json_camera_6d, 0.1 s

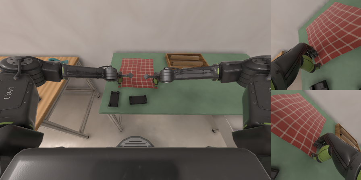R 146 -47 681, 0 57 82, 1 -82 57, 26, tips 15 26 124, 21 67 126, 4 67 125, -13 68 122, -27 70 109. L -113 -54 688, 0 57 82, 0 82 -57, 26, tips 15 -26 124, 21 -67 125, 4 -67 126, -13 -68 122, -28 -70 109. Base. Head 0 55. Camera 1408, 0 -57 -82
{"right": {"position": [0.146, -0.047, 0.681], "rotation": [-1.000, -0.011, 0.005, 0.011, -0.822, 0.569], "gripper": 0.026, "thumb": [0.015, 0.026, 0.124], "index": [0.021, 0.067, 0.126], "middle": [0.004, 0.067, 0.125], "ring": [-0.013, 0.068, 0.122], "little": [-0.027, 0.070, 0.109]}, "left": {"position": [-0.113, -0.054, 0.688], "rotation": [1.000, -0.003, 0.001, 0.003, 0.818, -0.575], "gripper": 0.026, "thumb": [0.015, -0.026, 0.124], "index": [0.021, -0.067, 0.125], "middle": [0.004, -0.067, 0.126], "ring": [-0.013, -0.068, 0.122], "little": [-0.028, -0.070, 0.109]}, "base": [0.000, 0.000, 0.000], "head": [-0.001, 0.959]}

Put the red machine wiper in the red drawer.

{"right": {"position": [0.146, -0.046, 0.682], "rotation": [-1.000, -0.011, 0.005, 0.012, -0.822, 0.569], "gripper": 0.026, "thumb": [0.015, 0.026, 0.124], "index": [0.021, 0.067, 0.126], "middle": [0.004, 0.067, 0.125], "ring": [-0.013, 0.068, 0.122], "little": [-0.027, 0.070, 0.109]}, "left": {"position": [-0.114, -0.053, 0.690], "rotation": [1.000, -0.003, 0.001, 0.004, 0.819, -0.574], "gripper": 0.026, "thumb": [0.015, -0.026, 0.124], "index": [0.021, -0.067, 0.125], "middle": [0.004, -0.068, 0.126], "ring": [-0.013, -0.069, 0.122], "little": [-0.028, -0.071, 0.109]}, "base": [0.000, 0.000, 0.000], "head": [-0.001, 0.958]}
